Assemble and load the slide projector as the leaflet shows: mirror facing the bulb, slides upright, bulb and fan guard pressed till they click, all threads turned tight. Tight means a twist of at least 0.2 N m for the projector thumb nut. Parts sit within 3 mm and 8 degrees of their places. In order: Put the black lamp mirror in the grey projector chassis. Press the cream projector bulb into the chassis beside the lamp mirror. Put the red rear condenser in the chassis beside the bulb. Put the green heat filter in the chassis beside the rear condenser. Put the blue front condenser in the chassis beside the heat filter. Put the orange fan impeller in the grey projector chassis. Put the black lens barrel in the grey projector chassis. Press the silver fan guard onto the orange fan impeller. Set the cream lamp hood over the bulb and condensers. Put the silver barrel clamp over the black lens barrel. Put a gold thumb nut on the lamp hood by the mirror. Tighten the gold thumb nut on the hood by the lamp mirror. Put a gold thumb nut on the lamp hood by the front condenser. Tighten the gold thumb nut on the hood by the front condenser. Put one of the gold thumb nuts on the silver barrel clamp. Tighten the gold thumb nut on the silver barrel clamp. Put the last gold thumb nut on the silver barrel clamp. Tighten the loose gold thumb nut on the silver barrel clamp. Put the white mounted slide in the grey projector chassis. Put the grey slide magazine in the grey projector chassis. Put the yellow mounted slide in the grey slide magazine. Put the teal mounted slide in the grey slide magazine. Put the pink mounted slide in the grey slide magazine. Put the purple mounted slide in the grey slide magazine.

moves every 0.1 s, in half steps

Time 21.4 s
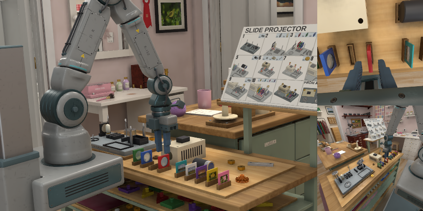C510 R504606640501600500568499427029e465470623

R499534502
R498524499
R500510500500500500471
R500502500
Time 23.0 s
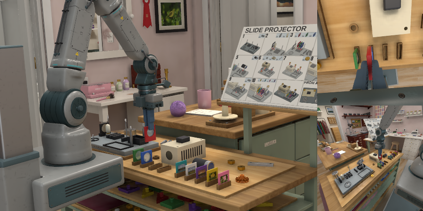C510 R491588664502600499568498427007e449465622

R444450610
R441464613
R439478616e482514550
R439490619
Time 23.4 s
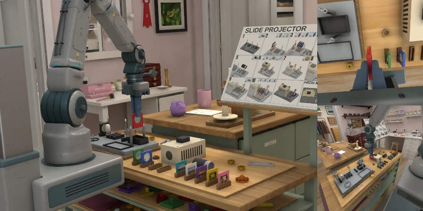C510 R479581687501600499568498426007e444466627

R438496620
R438500620
R437502622
R437502622
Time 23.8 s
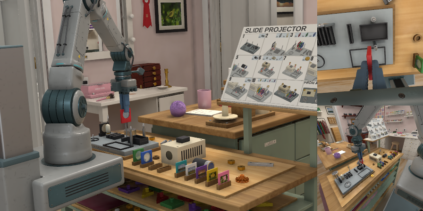C510 R466581712502600499568498426007e441472642

R439506619
R441522613
R445542605
R451562595
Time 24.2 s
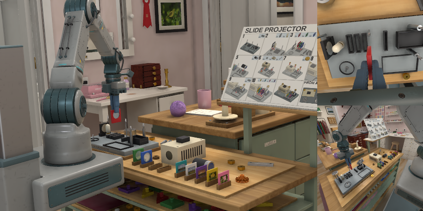C510 R454586735502600499568498427007e438483658

R459570580
R472562555
R484546534
R496522515
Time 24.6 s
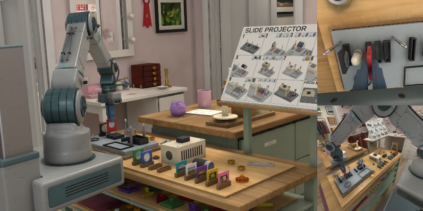C510 R449598746502600500568499427007e436495670

R499508504
hold
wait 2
R501500498
R501504498
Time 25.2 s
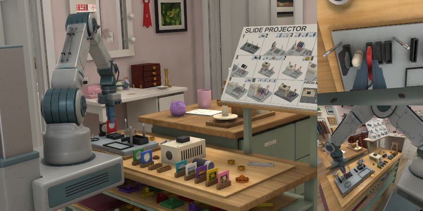C510 R449598746502600500568499427007e436496670

R501508498499498502500
R501512498
R501512498
R501510498
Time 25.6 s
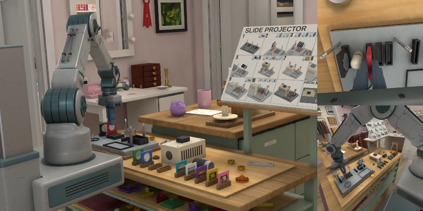C510 R449601746501600500569499427007e437497671

R501512498
R501512498
R501512498
R501512498
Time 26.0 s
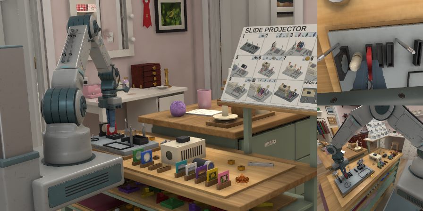C510 R449603746501600500568499427007e437498672

R501508498500500500500
hold
R500500500
hold
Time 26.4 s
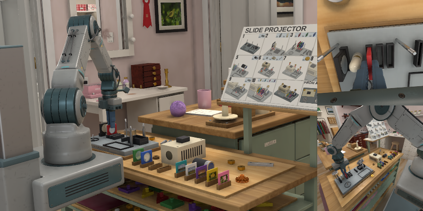C510 R449604746501600500568499427007e437498672

hold
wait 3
R501500498500500500510
R501500498500500500506
hold
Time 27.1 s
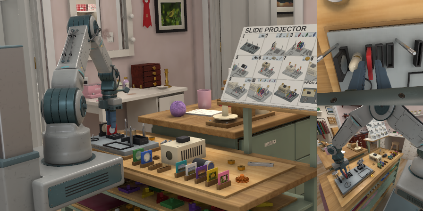C510 R449604746501600500568499427015e437498672

R500500500
R500496500
R500486500
R504472493
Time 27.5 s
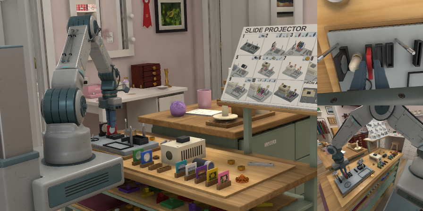C510 R449603746501600500568499427013e437498672

R510460472
R522458446500500500503
R535466412
R543476390500500500503
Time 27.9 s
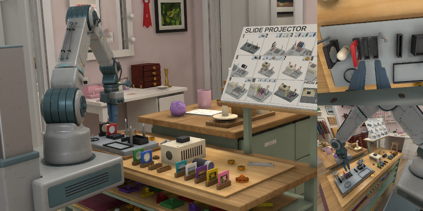C510 R453595735501600500568499427016e438488663

R548482378
R549486374500500500505
R550494372
R550498372498500499504
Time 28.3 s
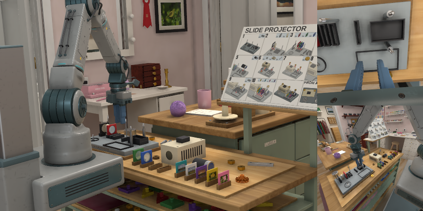C510 R463593710501600501568500427024e442475647

R550506375
R550514375
R549524377
R548532381
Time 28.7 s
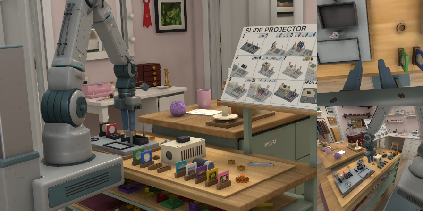C510 R473595684501600500568499427028e446469635

R542536391
R535536412
R522530443
R510520472
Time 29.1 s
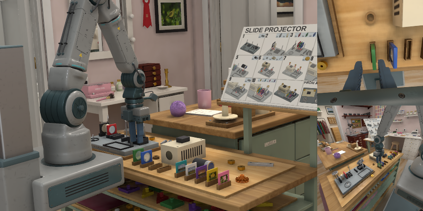C510 R481603666501600500568499427028e451468631

R505510491
R501502498
hold
hold
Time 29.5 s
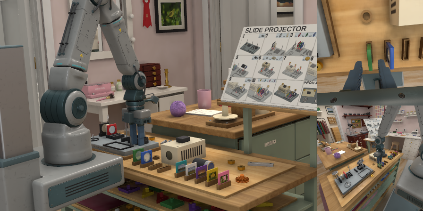C510 R481604665501600500568499427028e452469631

R500514500
R500528500502502501500
R499536502
R500534500
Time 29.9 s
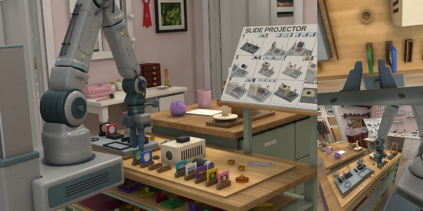C510 R481608665500600500568500426028e455471634

R500524500
R500512500500500500472
hold
hold
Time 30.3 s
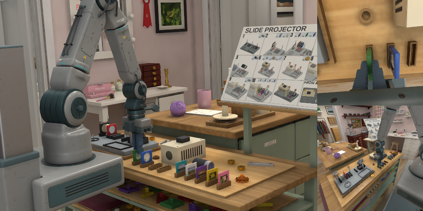C510 R481612665500600500568500427007e457473637

hold
R500498500
R500488500
R499474502
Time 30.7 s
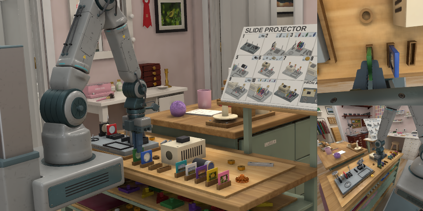C510 R481610665500600500568500427007e457472636

R492458509
R482450524
R466454553
R449464580
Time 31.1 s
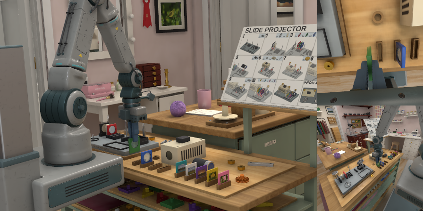C510 R476601672501600500568500426007e450469632

R433474601
R427478608
R430484614
R438488617
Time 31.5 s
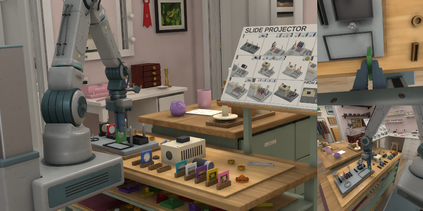C510 R462597695501600500568499426007e442471639

R448492624
R460496628
R470500632
R480502632
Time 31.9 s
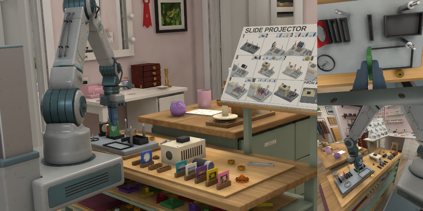C510 R454596721501600500568499426007e439479653

R489504624
R494508610
R496512576
R499514541
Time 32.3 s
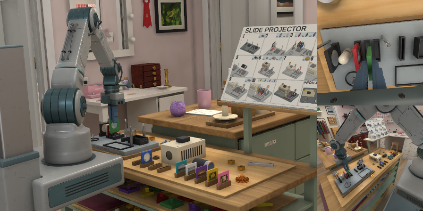C510 R452598741501600500568499426007e438491667

R501508514
hold
hold
hold
R501502498
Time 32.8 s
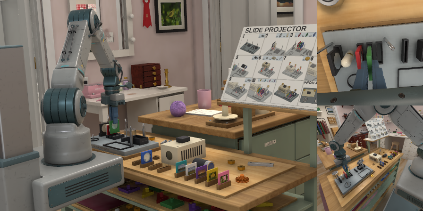C510 R452598742501600501568500426007e438493668

R503506500
R503510500
R502512501
R500512500500498500500
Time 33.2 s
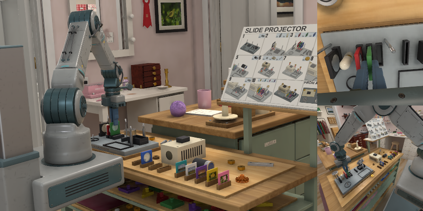C510 R453601742501600500568500427007e439494669

R500512500
R501512498
R501512498
R500512500
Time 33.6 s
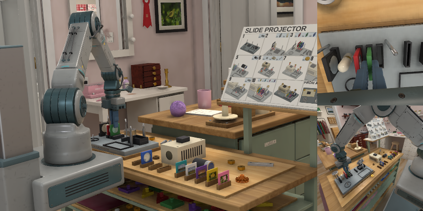C510 R453603742501600501568500427007e439495670

R500510500
R500506500
hold
hold
R500500500498500499510
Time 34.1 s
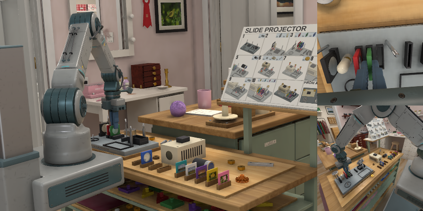C510 R453604742501600500568500427007e439496670

R500498500498500499506
R500490500
R503478497
R507464482
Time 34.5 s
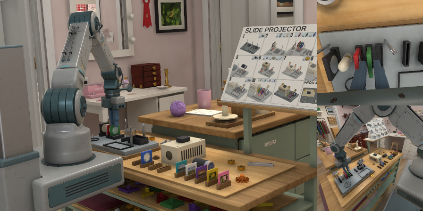C510 R453601741502600500568499427013e439495669

R515454463
R527454434
R539460407500500500505
R546468390
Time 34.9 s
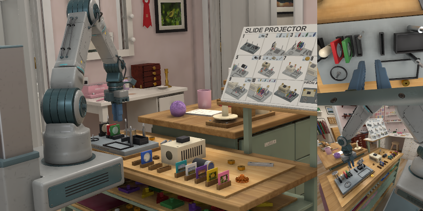C510 R459593727502600500568499427018e440484659

R550472385499500502505
R550480382
R551486381500500500505
R551494378
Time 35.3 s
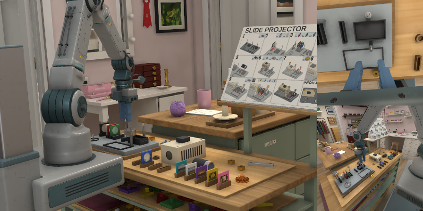C510 R469589702501600501569500427027e444473643

R549502379
R550514382
R548524384
R550536385
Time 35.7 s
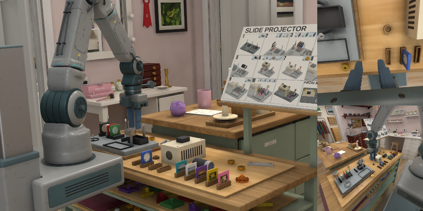C510 R479592678501600500569500427027e447467631

R547542388
R543546400
R534542416
R524534444
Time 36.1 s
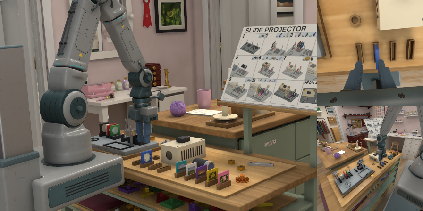C510 R488601659501600500569500427027e453467627

R513524472
R503512490
hold
hold
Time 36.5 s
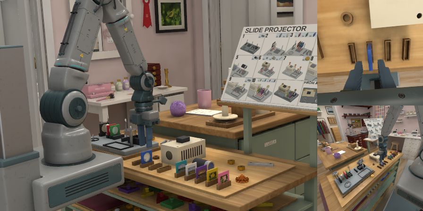C510 R489604657501600500569500427027e456468627

R500500500
R502502501
R500514500500502500500
R500528500
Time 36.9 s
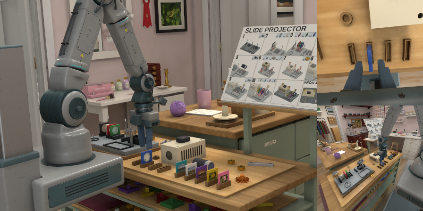C510 R489605657501600500568499427027e457469628

R500536500
R500536500
R500524500
R501512498500500500473
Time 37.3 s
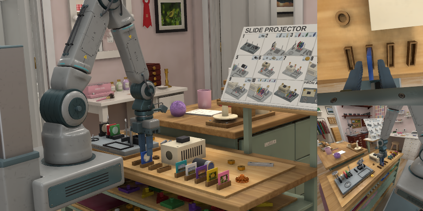C510 R489612657501600500568499427027e461472633

hold
R500500500
hold
R500498500
R500490500
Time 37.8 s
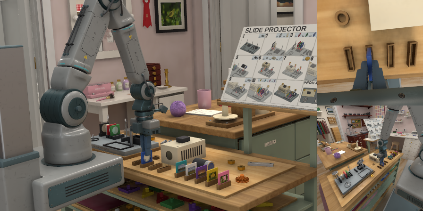C510 R489612657501600500568499427007e461473633

R500478500
R495462506
R489452517
R471454544
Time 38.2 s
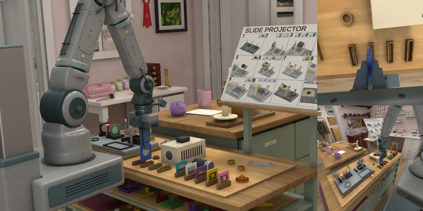C510 R488605658501600500568499427007e456469629

R455464566
R438474589
R429480600
R427484606
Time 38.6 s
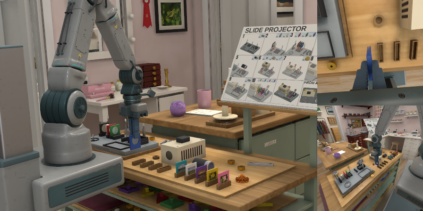C510 R476599675501600500568499427007e447468632

R429486605
R436488610e465520551
R443492614
R455496622
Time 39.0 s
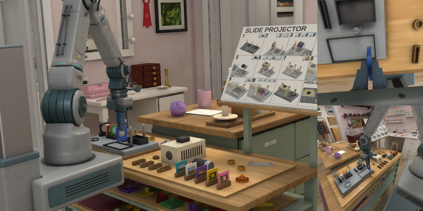C510 R463596697501600500568499427007e440472642

R466500623
R477500627
R485502626
R491504616
